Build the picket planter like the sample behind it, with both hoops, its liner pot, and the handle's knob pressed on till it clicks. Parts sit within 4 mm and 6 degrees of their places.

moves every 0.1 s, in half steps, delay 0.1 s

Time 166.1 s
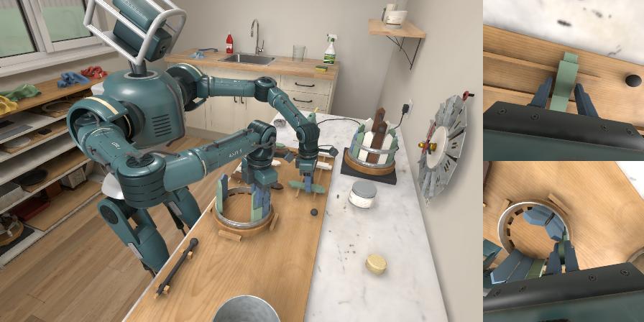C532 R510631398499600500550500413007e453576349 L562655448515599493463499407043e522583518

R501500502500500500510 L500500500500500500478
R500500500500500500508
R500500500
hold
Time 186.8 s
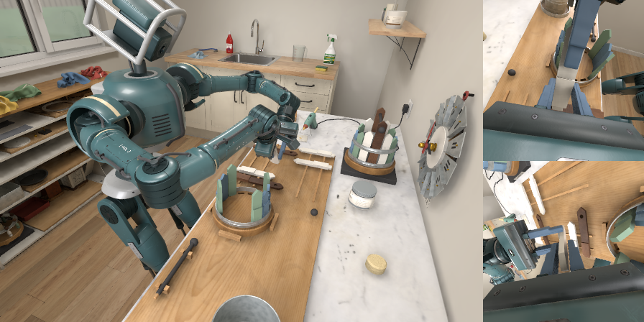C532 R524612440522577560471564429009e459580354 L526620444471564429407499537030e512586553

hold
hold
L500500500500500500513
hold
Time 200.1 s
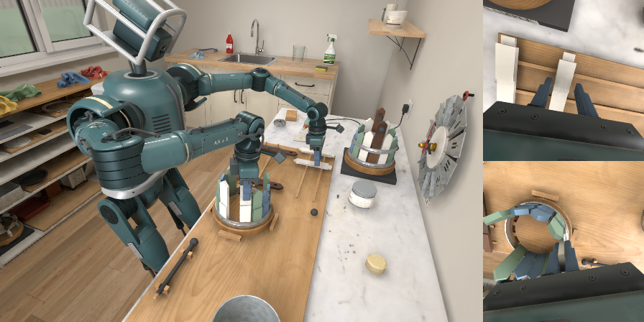C532 R502625396499600500508500400007e446564346 L579651487516599494463501407043e518581541

R500508500 L501510502
R500510500 L500510500
R500510500 L500510500
R500510500 L500510500
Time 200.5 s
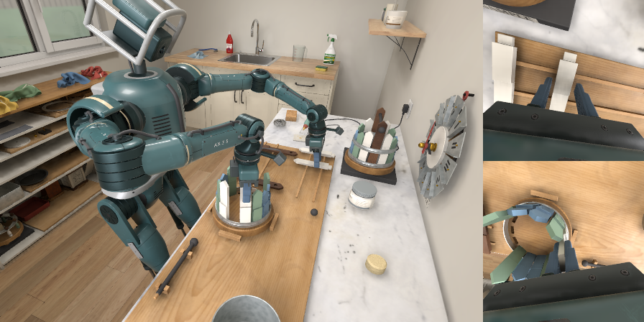C532 R502626396499600500508500400007e446565346 L579653487516599494463501407043e518582541

R500510500
R501510502
R501506502
hold
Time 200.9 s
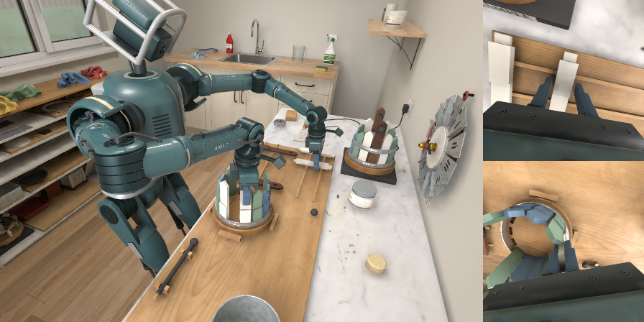C532 R502628396499600500508500400007e446566346 L579655487516599494463501407043e518582541

R498500501
R498500501500500500510 L500500500500502500478
R500500500500500500508
R500500500 L500500500500500500500
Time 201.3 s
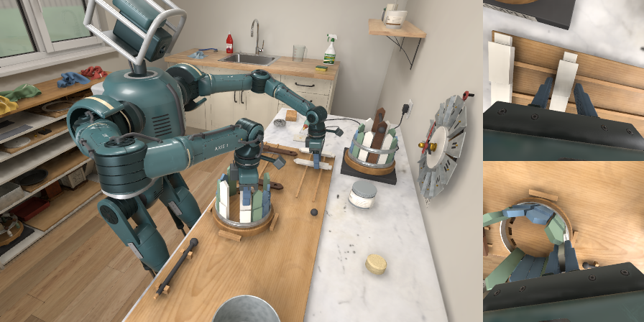C532 R502629396499600499508500400014e446566346 L579654487516599494462501407033e518582541

hold
hold
hold
hold
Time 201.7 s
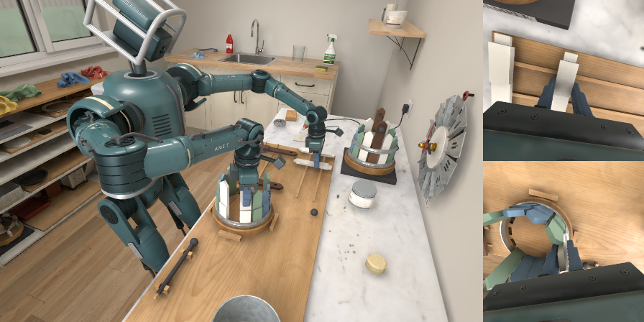C532 R502629396499600500508500400015e446566346 L579654487516599494463501407030e518582541

hold
hold
hold
R500496500500502500509 L498496501
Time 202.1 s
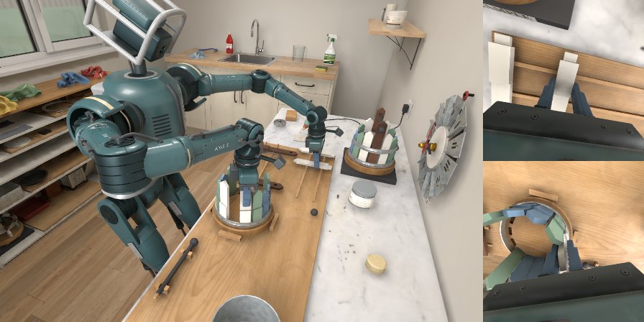C532 R502629396499600500508500400015e446566346 L579654487516599494463501407030e518582541

R500472500 L497474499498498501500
R501442502502500499500e493472503 L492450495498492505500
R502410506504500499500e492458507 L461438472492472518500
R507388512508504499500e494454511 L430442448486448531500
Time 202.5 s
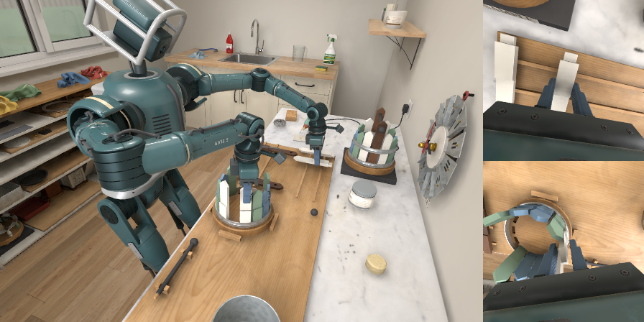C532 R502620396499600501507501400024e445561346 L577648486513599494467498405030e518579542

R519382538521514494500e499462513 L409448432482432541500e502478493
R534390564537524490500e505476513 L400452425479426547500
R544414586550532489500e511492511 L399452421480422548500
R550442594558536490500e513510506 L401452421478420549500
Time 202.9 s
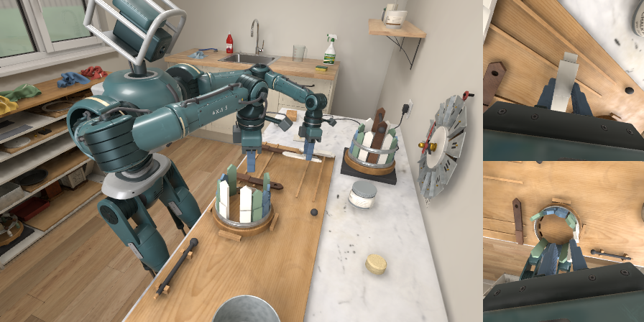C532 R507596406506598519495520402024e446555349 L558637471490598481519483403030e518575541

R550486594559536492500e514534497 L402452420478420549500
R547522589555532494500e513552490 L404452419478422547500
R535538568545524495500e512552491 L413454426481430544500
R524534544532516498500 L425460435483438539500
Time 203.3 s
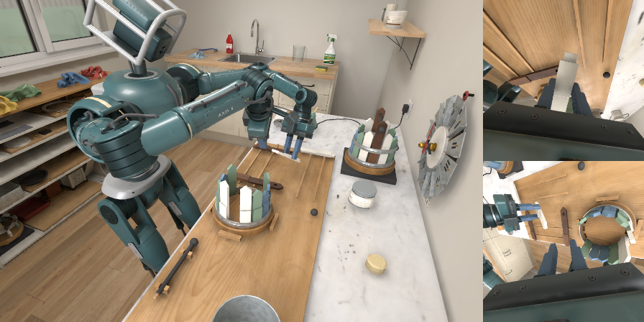C532 R517595425519582553475557421024e449563348 L538627455476587457573487433030e516575546

R511520522 L441468448484448532500
R503508507506502500500 L455476462488460524500
L477486479492478514500
L493494492
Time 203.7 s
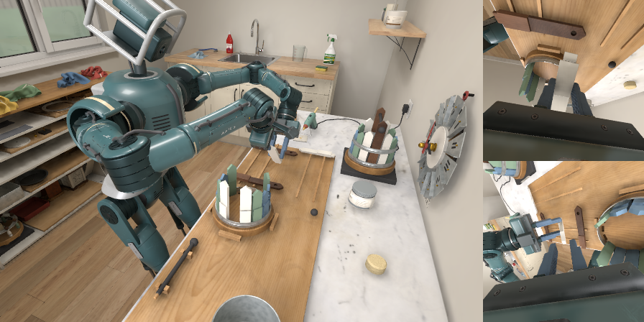C532 R519598429523576561471565429024e449566348 L526620445476577441593500462030e514574549

hold
hold
R505516513498500501500
R512532525496500501500
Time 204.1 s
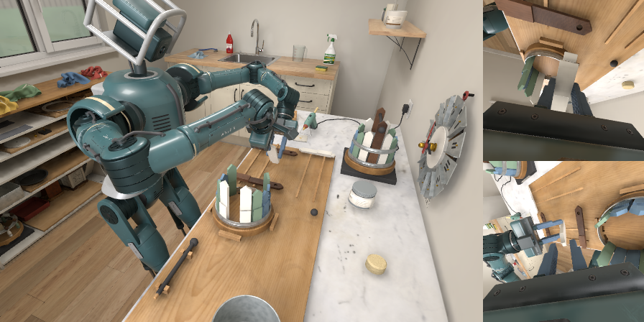C532 R520598429523576561471565429024e450567348 L526620445476576440593501463030e514575549

R517546538
R516552541
R512548536
R510536526
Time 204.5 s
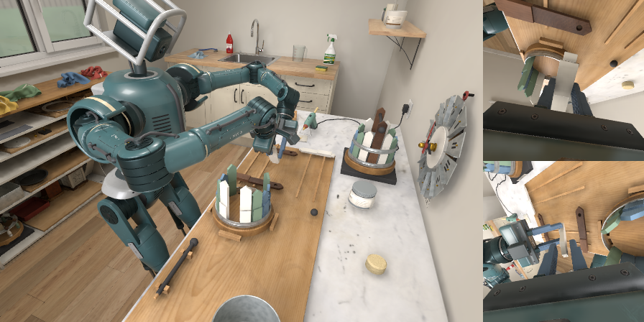C532 R523608437522577559471563428024e456570353 L526620445476576440593501463030e514575549

R506520515
R502506506
hold
R500500500500498500476
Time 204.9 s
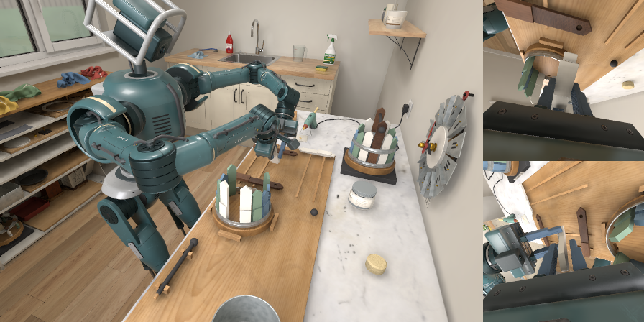C532 R524612440522577559471563428024e457571354 L526620445476576440593501463030e514575549

hold
R500500500500500500500
hold
hold
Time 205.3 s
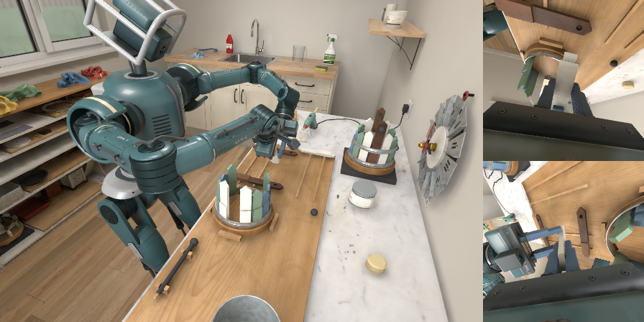C532 R524612440522577560471564428008e458571354 L526620445476576440593500463030e514575549

hold
L500500500502500499513
hold
hold
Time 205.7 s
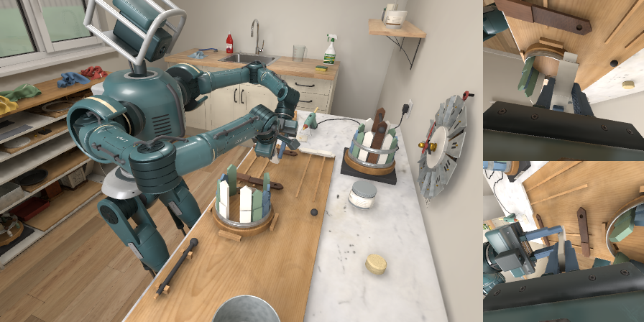C532 R524612440522577560471564428007e457571354 L526620445476577440593500463041e514574549

hold
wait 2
R486496491492494501500e496480500 L508484516499502498500
R471494481481488505500 L520470535500506496500
R454496488465478509500 L543478561507524484500
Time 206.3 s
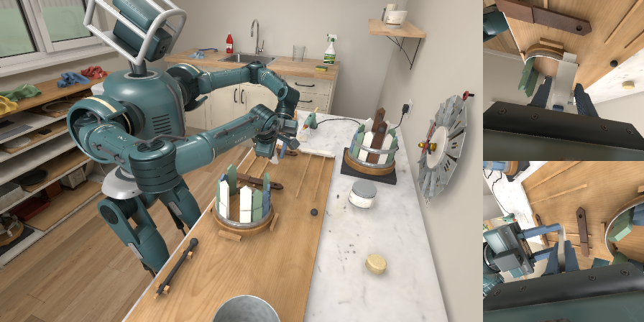C532 R522611438520580557473560425007e457568354 L527618447476577441592499462043e513574551

R442504501453468512500 L565500580511544474500
R435510508444464511500 L580516591515556466500e502494495
R432514512443464507500 L586522595518562463500e505492490
R431516510446466504500 L589522596517564461500e509494484
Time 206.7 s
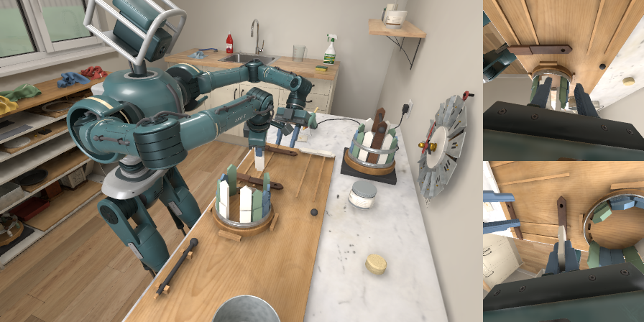C532 R509612438503596528489529405007e462557364 L541618464475586456574487434043e513573551

R438520500454470503500 L593526597517564461500e506494487
R462526480470480501500 L595526596519564460500
R486530465487492501500 L594524594519564460500
R497534471498498501500 L596524593519564460500
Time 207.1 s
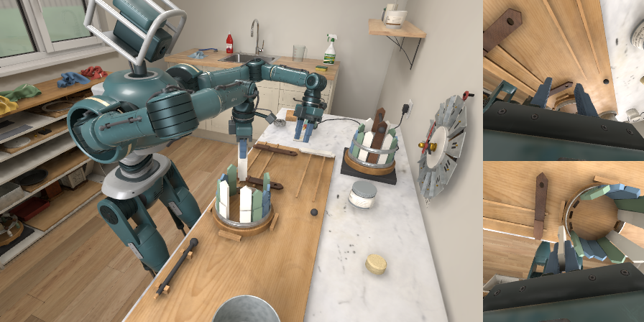C532 R499617437500600500507500400007e464553369 L561623484485596476531482407043e514573548

R499536487 L596528593518564459500
R499524498 L593540590517562461500
L588554584516556464500e497514508
L570576565514544471500
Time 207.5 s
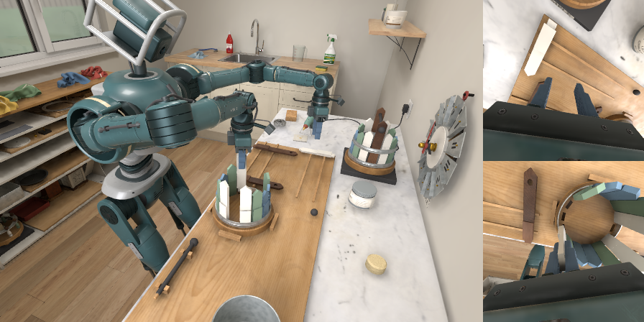C532 R499623434500600500508500400007e464555368 L580630503504599490483491402043e514575549

L550590545509532479500
L526584522506518487500
L511562506
R500500500 L502532499
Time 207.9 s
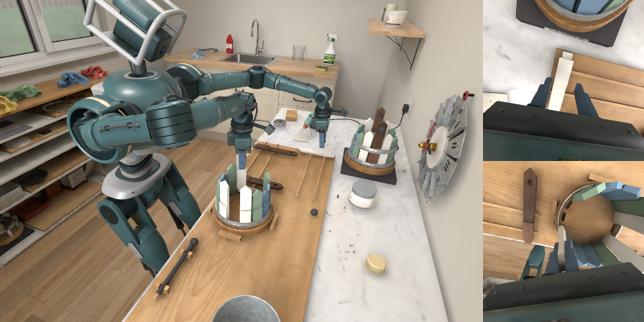C532 R499623434500600500507500400007e464555368 L589647511515599494463500407043e515582549

hold
L500500500
hold
hold
R502502499 L500504500
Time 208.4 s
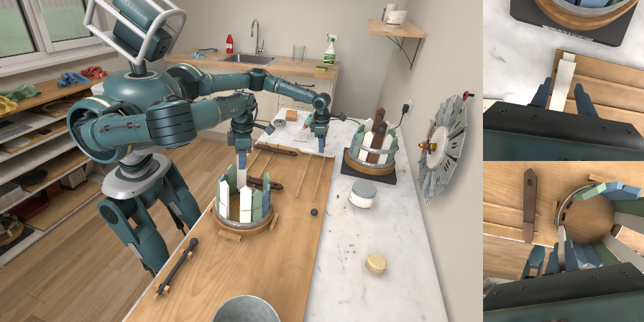C532 R499623434500600501507501400007e464555368 L589649511516599495463501407043e515582549

R502506499 L500508500
R500508500 L500510500
R500508500 L500510500
R500508500 L500510500
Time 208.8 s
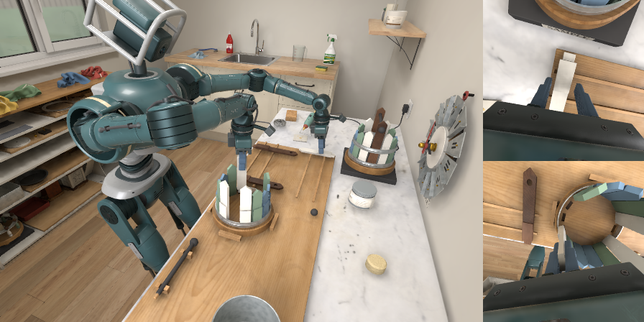C532 R499624434500600501507501400007e464556368 L589651511516599495463501407043e515583549

R500510500 L500512500
R500510500e501496504 L500510500
R500508500e501496504 L500510500
R500508500 L500510500
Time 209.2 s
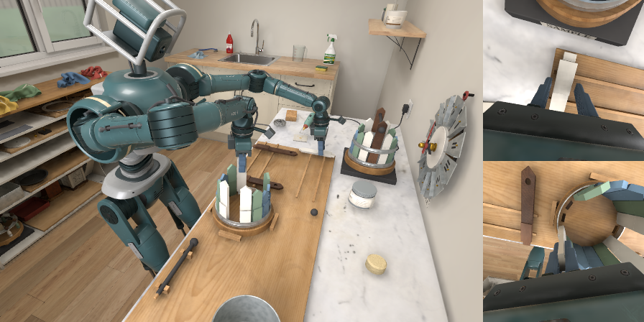C532 R499626434499600500507500400007e464556368 L589653511516599494463501407043e515584548

R500510500 L500510500
R500510500 L500506500
R500510500
hold
